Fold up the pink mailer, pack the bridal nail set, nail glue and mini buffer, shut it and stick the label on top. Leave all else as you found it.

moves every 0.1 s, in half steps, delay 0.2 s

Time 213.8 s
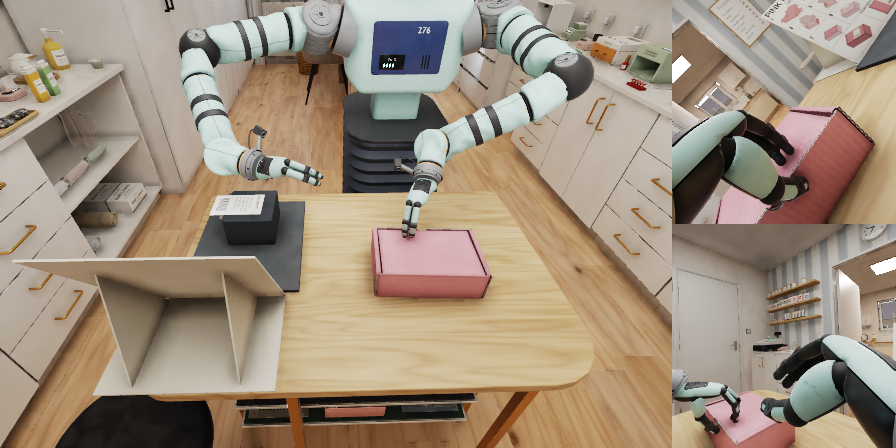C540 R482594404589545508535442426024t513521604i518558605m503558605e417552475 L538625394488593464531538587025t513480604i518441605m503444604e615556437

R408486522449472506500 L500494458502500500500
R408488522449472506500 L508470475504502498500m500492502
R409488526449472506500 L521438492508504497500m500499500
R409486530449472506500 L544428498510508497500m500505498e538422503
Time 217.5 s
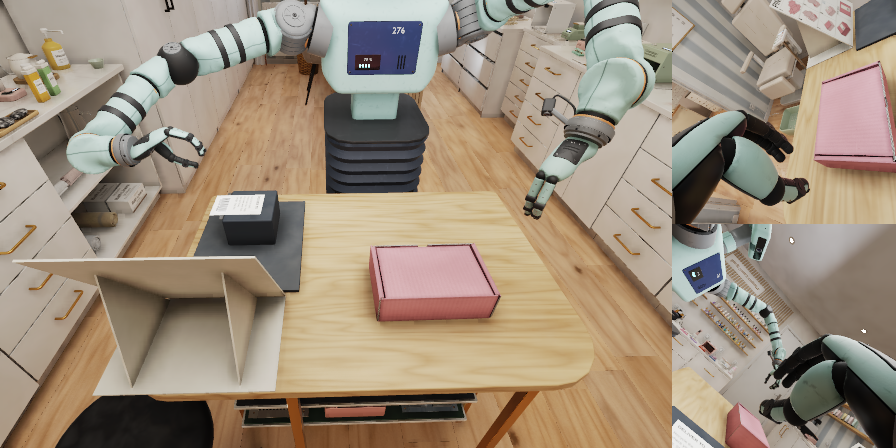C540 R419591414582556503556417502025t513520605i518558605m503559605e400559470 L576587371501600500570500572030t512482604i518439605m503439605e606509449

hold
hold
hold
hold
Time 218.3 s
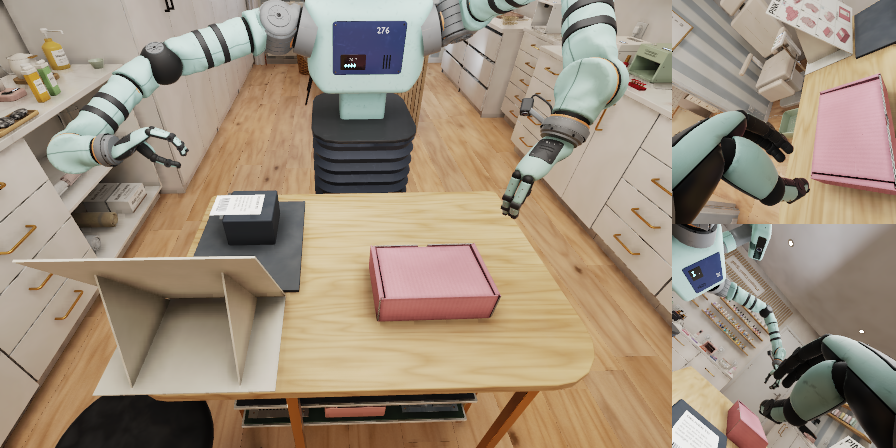C540 R415590414582557503557418502025t513520605i518558605m503559605e395559470 L573588371500600500570500572030t512482604i518439605m503439605e601509449

hold
hold
R502504504 L498504502
R500520502e500532498 L498520502e501524492
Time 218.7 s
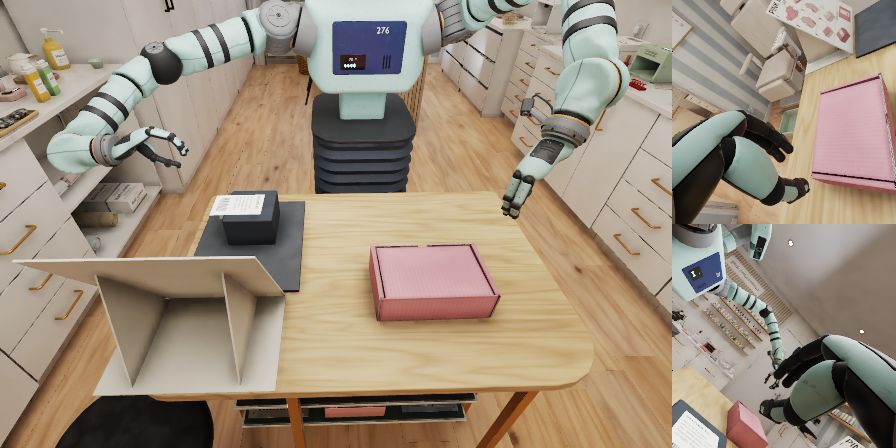C540 R416590413582557503557418502025t513520605i518558605m503559605e395559470 L574588371500600500570500572030t512482604i518439605m503439605e601509449

R502534500502500500500e496552502 L502536502e507540491
R504546500e494558499 L502548500502500500500e509548489
R502544500e496554500 L502546498e507544489
R502538502e494548499 L504540502e507538491
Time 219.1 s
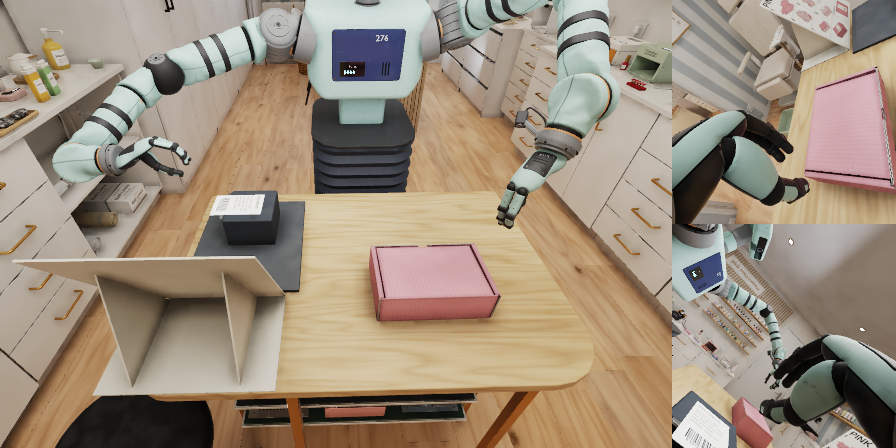C540 R416598413582557504557418502025t513520605i518558605m503559605e394568471 L573597370500600501570500572030t512482604i518439605m503439605e603516448

R502534504e492544501 L501534506e507534493
R503530506e489542505 L499528506e505532494
R503516506498500500500e487536507 L502516504e502524498
Re493520505 L502500504498500500500
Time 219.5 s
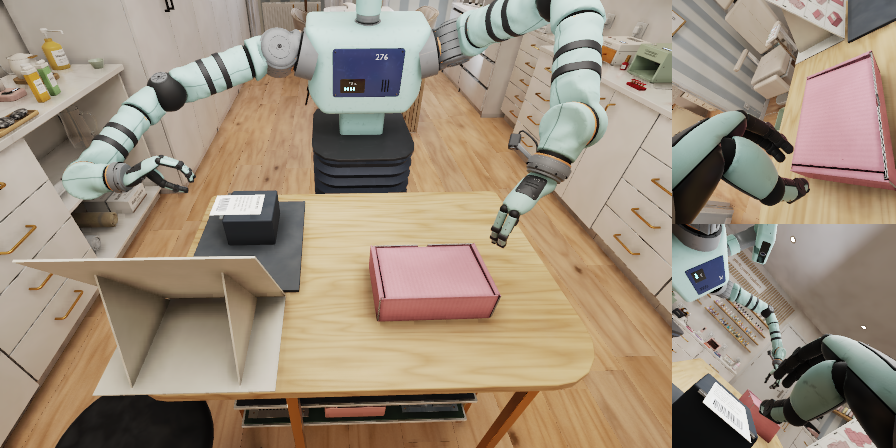C540 R416607413582557504557418502025t513520605i518558605m503559605e392578472 L573606370500600500570500572030t512482604i518439605m503439605e604523447

hold
hold
hold
R502498502
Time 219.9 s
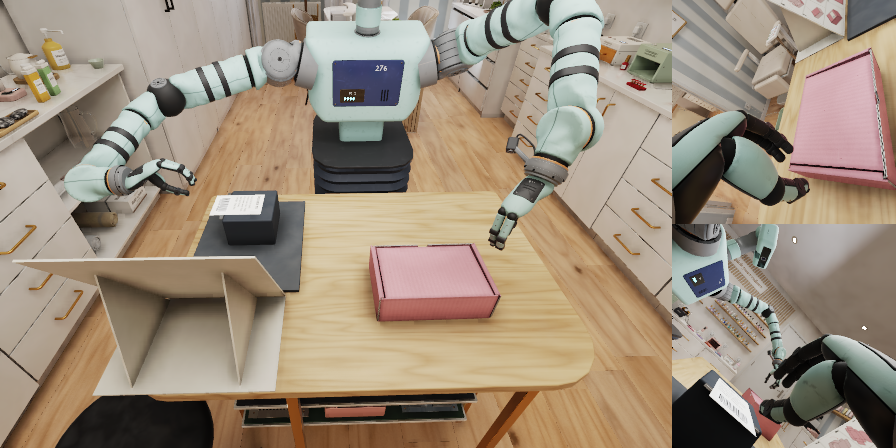C540 R416607414582557503557418502025t513520605i518558605m503559605e390579473 L573606371500600499570501572030t512482604i518439605m503439605e605524447

L502500500
Re503490490
Re503476484
R504496504e504472482
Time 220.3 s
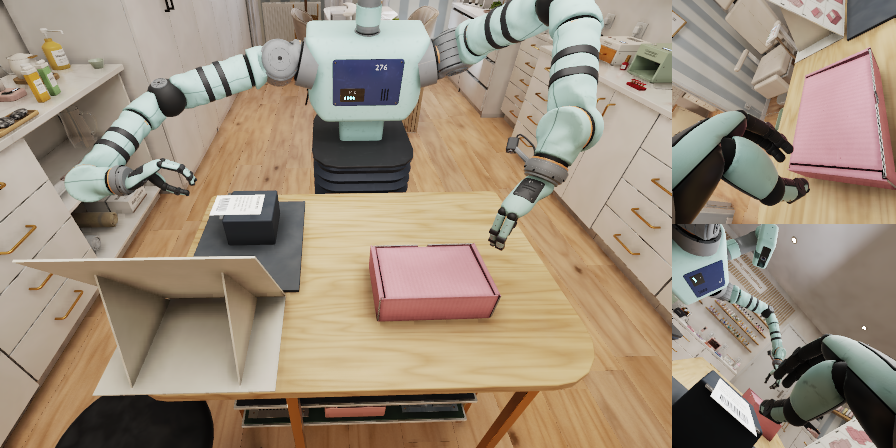C540 R416608413582557503557418502025t513520605i518558605m503559605e391578473 L573606370500600500570500572030t512482604i518439605m503439605e605524447

Re505472484
Re506476480
Re508480479
Re510478481
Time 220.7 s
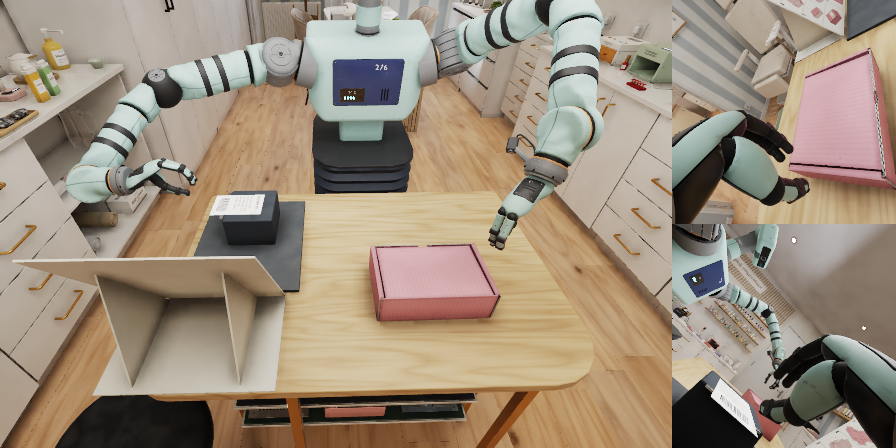C540 R416608414582557503557418502025t513520605i518558605m503559605e391572470 L573606371500600499570500572030t512482604i518439605m503439605e605524447

Re510480479
Re510484479
hold
hold
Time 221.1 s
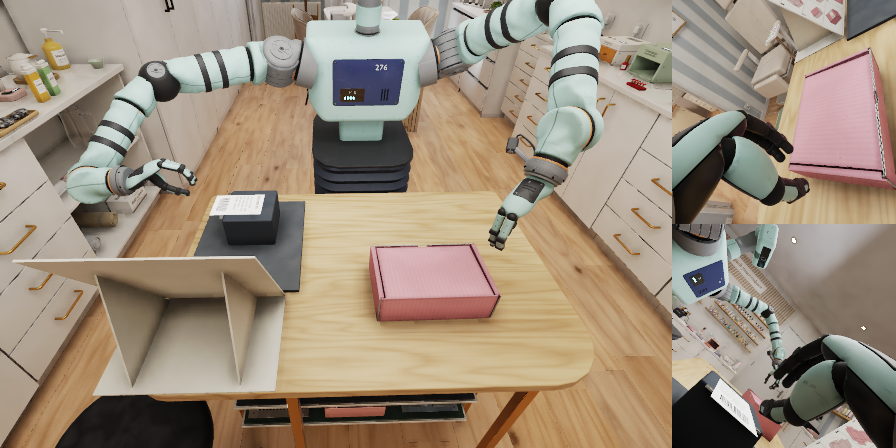C540 R416608414582557503557418502025t513520605i518558605m503559605e393566466 L573606371500600499570500572030t512482604i518439605m503439605e605524447

hold
R506536503
R514570503t500501500i500499500
R530558503t500505498i500497499m500498499e514530481
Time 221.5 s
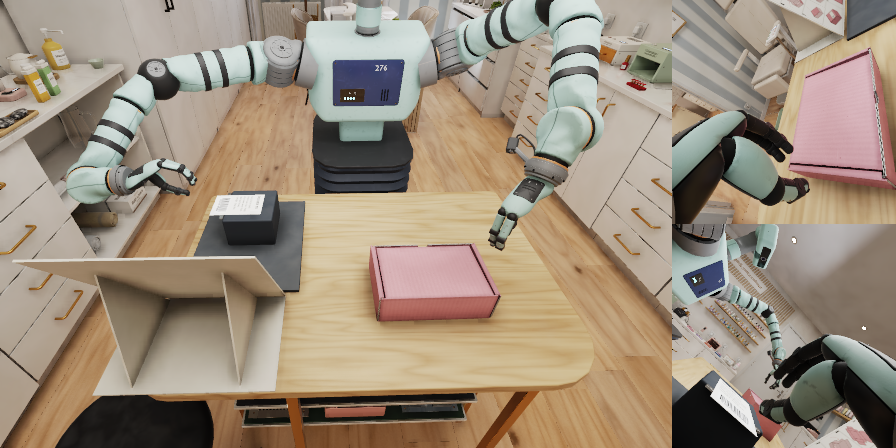C540 R416611414582557503557418502025t513520605i518558605m503559605e393569465 L574606371500600499570500572030t512482604i518439605m503439605e605524447

R542530504t500502500i500498500m500498500e507502489
R542510504i500499500
R538500505
R536498505t500499500
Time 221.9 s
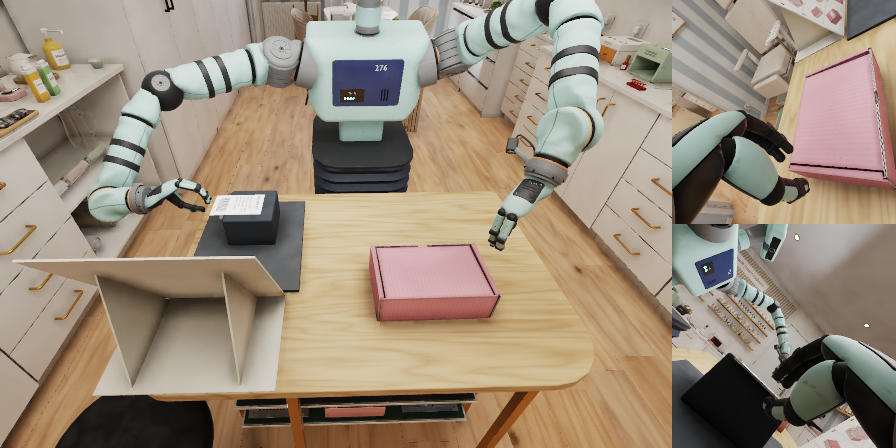C540 R423620414582557503557418502021t513523604i518556605m503557605e395571463 L573606370500600500570500572030t512482604i518439605m503439605e605524447

R534498503t500503500i500497500m500497500
R520496502t500505500i500495500m500495500
R508496503m500495500
Rt500505500i500495500m500495500
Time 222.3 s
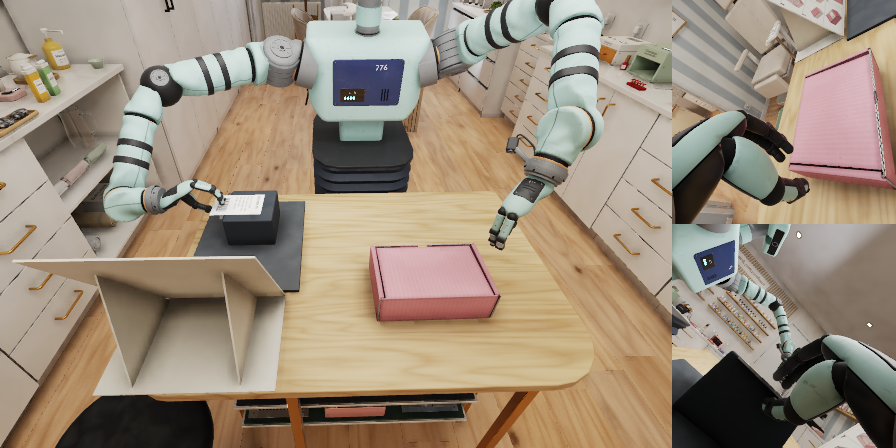C540 R430621414582557503557418502017t513524605i518554605m503555605e394569464 L573606371500600500570500572030t512482604i518439605m503439605e605524447

R502496502t500505500i500495500m500495500
Rt500505500i500495500m500495500
Rt500505500i500495500m500494500
Rt500505500i500494500m500494500
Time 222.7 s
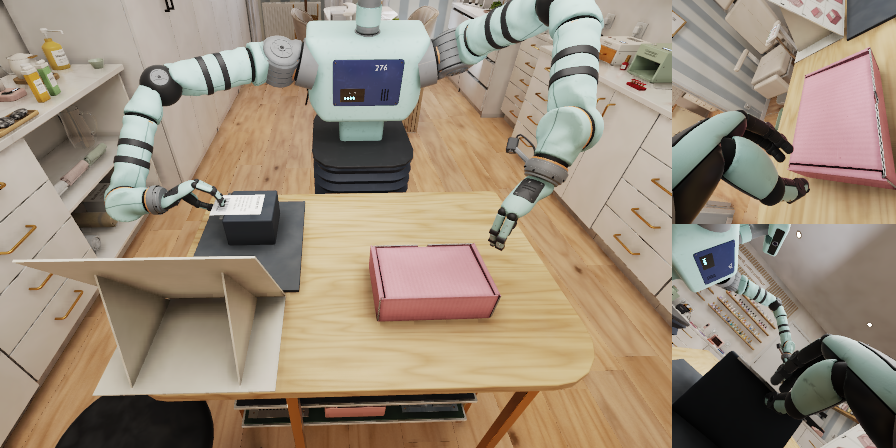C540 R430621414582557503557418502006t513530605i518548605m503549606e394569464 L573606371500600500570500572030t512482604i518439605m503439605e605524447

Rt500502499i500499499m500499499
Rt501514494i499491496m501495497
Rt503526487i498483491m501491494
Rt505532481i498477488m501487493
